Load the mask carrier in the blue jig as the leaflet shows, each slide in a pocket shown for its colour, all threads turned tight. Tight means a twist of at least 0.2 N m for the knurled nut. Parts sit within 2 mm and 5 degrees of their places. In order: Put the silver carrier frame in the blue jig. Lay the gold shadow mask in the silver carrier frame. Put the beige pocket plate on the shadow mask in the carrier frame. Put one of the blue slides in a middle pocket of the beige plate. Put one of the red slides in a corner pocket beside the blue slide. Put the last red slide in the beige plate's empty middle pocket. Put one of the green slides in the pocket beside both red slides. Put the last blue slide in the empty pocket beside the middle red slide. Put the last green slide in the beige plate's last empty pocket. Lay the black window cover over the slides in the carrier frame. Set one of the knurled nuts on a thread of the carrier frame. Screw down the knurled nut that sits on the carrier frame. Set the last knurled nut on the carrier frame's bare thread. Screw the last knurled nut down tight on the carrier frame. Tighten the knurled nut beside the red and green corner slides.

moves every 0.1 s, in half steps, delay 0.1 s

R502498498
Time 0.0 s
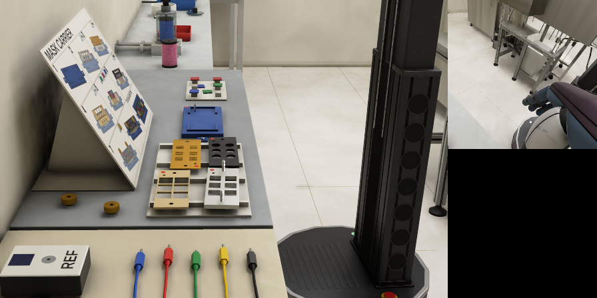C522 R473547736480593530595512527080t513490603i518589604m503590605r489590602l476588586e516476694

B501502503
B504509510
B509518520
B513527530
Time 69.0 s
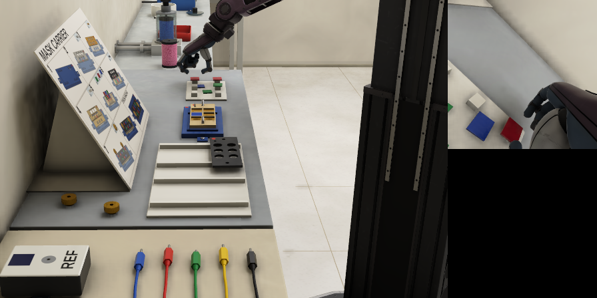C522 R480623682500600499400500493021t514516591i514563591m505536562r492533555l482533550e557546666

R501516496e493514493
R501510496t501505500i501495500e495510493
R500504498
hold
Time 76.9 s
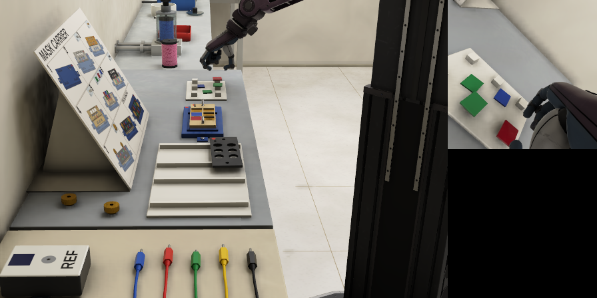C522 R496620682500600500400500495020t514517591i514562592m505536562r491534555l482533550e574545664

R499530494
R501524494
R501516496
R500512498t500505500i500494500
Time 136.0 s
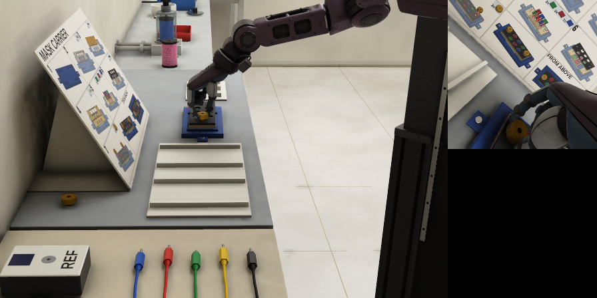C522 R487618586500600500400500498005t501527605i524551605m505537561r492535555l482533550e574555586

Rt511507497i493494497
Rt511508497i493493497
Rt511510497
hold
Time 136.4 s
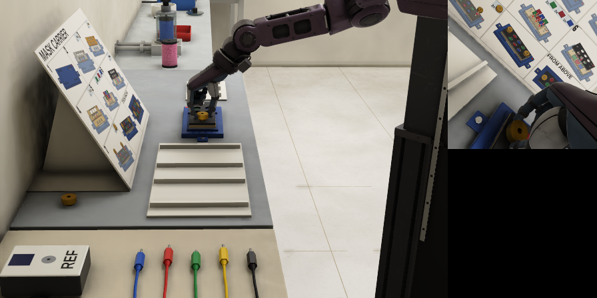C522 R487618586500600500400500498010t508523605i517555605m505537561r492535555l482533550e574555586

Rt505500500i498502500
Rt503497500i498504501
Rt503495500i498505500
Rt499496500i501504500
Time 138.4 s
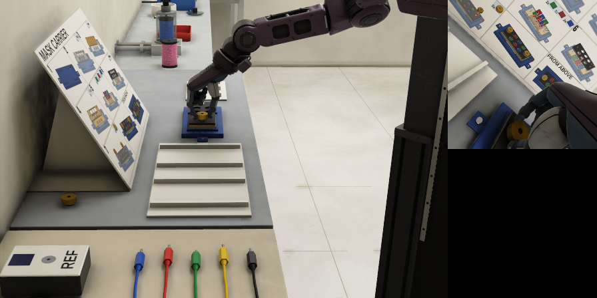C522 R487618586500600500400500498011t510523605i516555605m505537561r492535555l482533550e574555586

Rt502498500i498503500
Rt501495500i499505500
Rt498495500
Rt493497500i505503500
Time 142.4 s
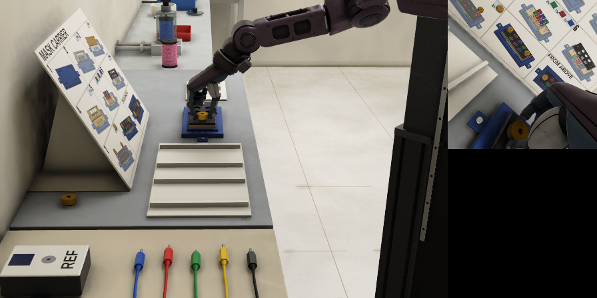C522 R487618586500600500400500498011t511522605i513555605m505537561r492535555l482533550e574555586

Rt502496500i499506500
Rt499496500i500504500
Rt492498500i506502500
Rt486502500i512497500
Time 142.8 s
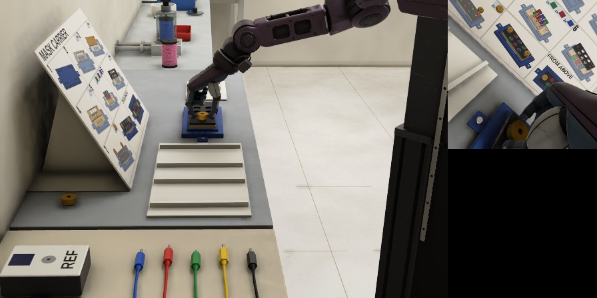C522 R487618586500600500400500498017t515519605i512560605m505537561r492535555l482533550e574555586

Rt484506500i515494500
Rt489508500i510492500
Rt498510499i502491499
Rt506512499i496489498
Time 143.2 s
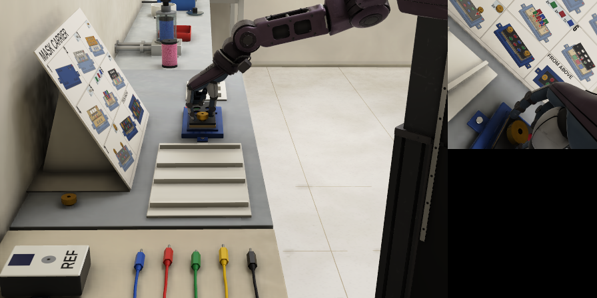C522 R487618586500600500400500498014t499521605i526557606m505537561r492535555l482533550e574555586

Rt509511499i494489497
Rt509506500i495494498
Rt509505500
Rt510505499i495495498
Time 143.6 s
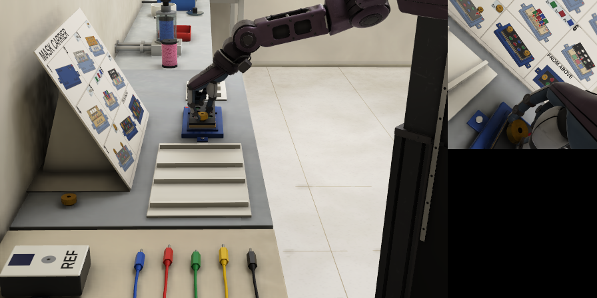C522 R487618586500600500400500498002t500528605i525549605m505537561r492535555l482533550e574555586

Rt511506498i495495497
Rt511507498i493494498
Rt511508498i493494498
Rt511509498i494493498
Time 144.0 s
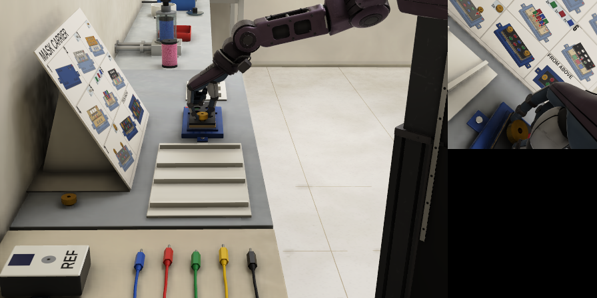C522 R487618586500600500400500498008t504525605i521553605m505537561r492535555l482533550e574555586

Rt510510497i496491497
hold
Rt504499500i498502500
Rt503496500i499505500
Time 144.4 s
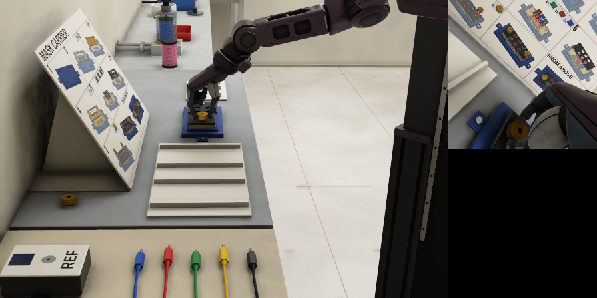C522 R487618586500600500400500498011t512523605i513555606m505537561r492535555l482533550e574555586

Rt501495500i499505500
Rt496497500i504503500
Rt488500500i510500500
Rt484505500i514495500
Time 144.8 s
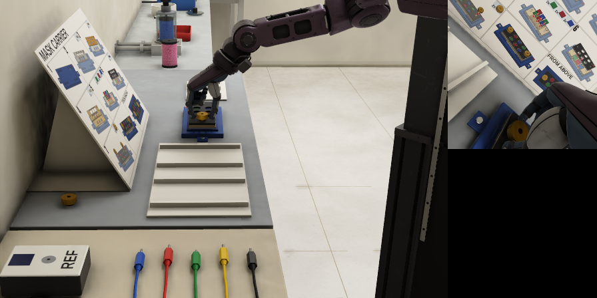C522 R487618586500600500400500498017t514519605i512560606m505537561r492535555l482533550e574555586

Rt486507500i513493500
Rt495509499i506492499
Rt504511499i498490498
Rt508512499i493489497
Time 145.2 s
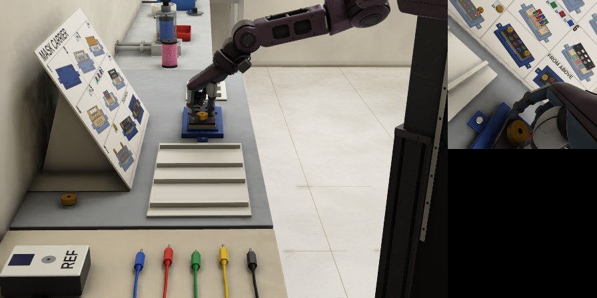C522 R487618586500600500400500498009t497524605i528554606m505537561r492535555l482533550e574555586

Rt510507500i494492498
hold
Rt510505499i496494498
Rt510506499i495495498
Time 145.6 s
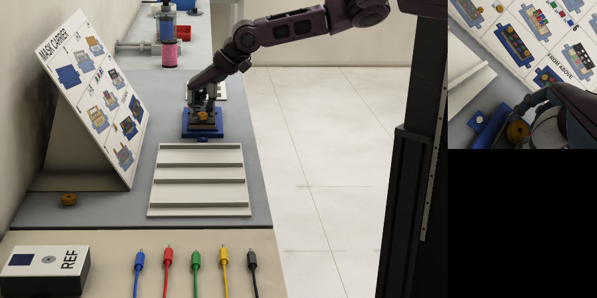C522 R487618586500600500400500498004t500527605i524550605m505537561r492535555l482533550e574555586

Rt511507498i494495498
Rt511508497i493494497
Rt511509497i493493497
Rt510510497
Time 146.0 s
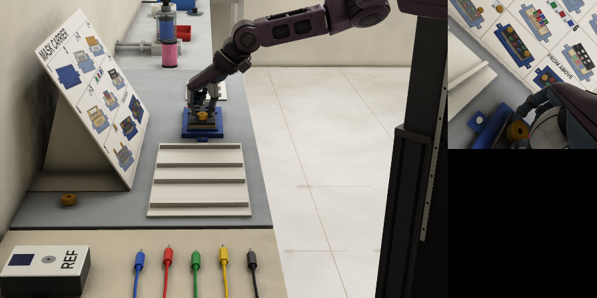C522 R487618586500600500400500498009t506524605i519553606m505537561r492535555l482533550e574555586

Rt509511497i497491498
Rt504500500i498501500
Rt503497500i499504500
Rt502495500i499505500
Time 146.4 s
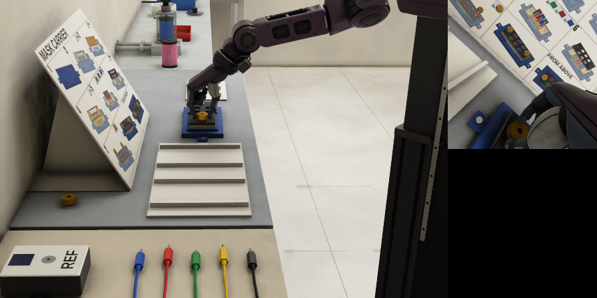C522 R487618586500600500400500498012t513522605i513556606m505537561r492535555l482533550e574555586

Rt498496500i501504500
Rt491498500i507501500
Rt485503500i513497500
Rt484507500i514493500
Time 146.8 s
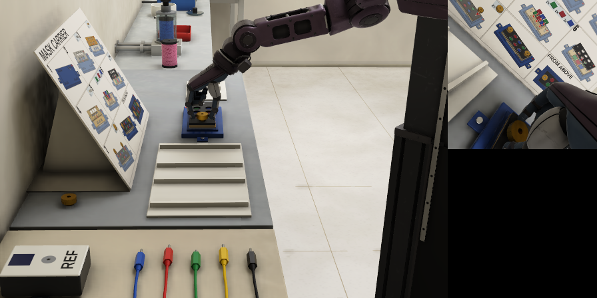C522 R487618586500600500400500498018t512518605i514561606m505537561r492535555l482533550e574555586

Rt491508500i509492500
Rt500510500i501491499
Rt507512499i495489498
Rt509511499i494490497
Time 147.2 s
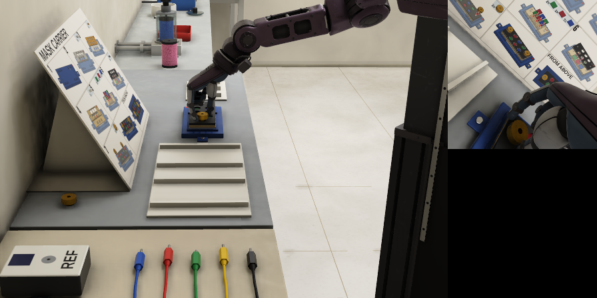C522 R487618586500600500400500498007t498525605i528552606m505537561r492535555l482533550e574555586

Rt509507499i495494498
Rt509506499
Rt510506499i495495498
Rt510507498i494495497
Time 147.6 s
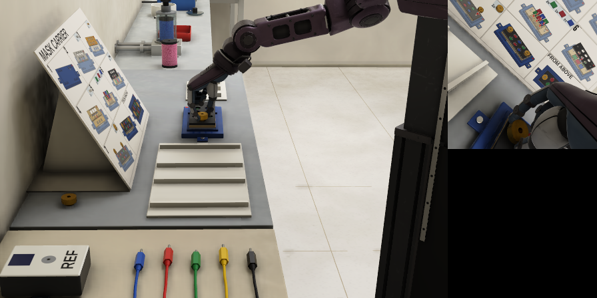C522 R487618586500600500400500498004t501527605i524550605m505537561r492535555l482533550e574555586

Rt511507498i494495497
Rt511508497i494494497
Rt510509497i494492498
Rt508510497
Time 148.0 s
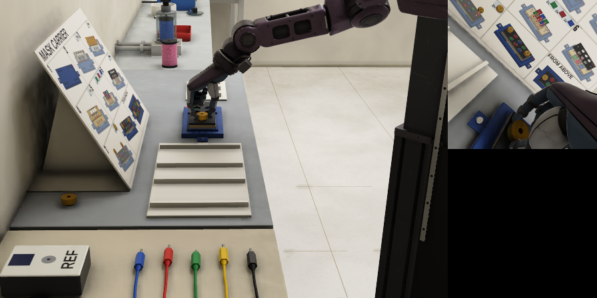C522 R487618586500600500400500498010t508523605i519554605m505537561r492535555l482533550e574555586

Rt506511497
Rt502498500i498503500
Rt501495500i498506500
Rt499495500
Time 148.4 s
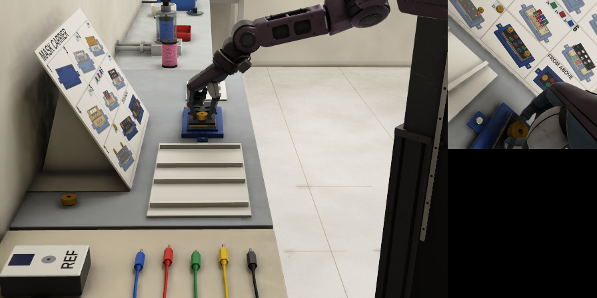C522 R487618586500600500400500498011t515523605i513556606m505537561r492535555l482533550e574555586

R500500498t494497500i505503500
Rt487501500i512498500
Rt484505500i515494500
Rt488507500i511492500
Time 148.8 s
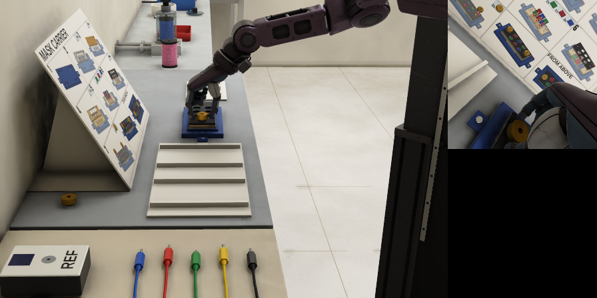C522 R487618586500600500400500498018t509518605i517560606m505537561r492535555l482533550e574555586

Rt496509500i504492499
Rt504511499i496490498
Rt508512499i493489497
Rt509507500i495493498
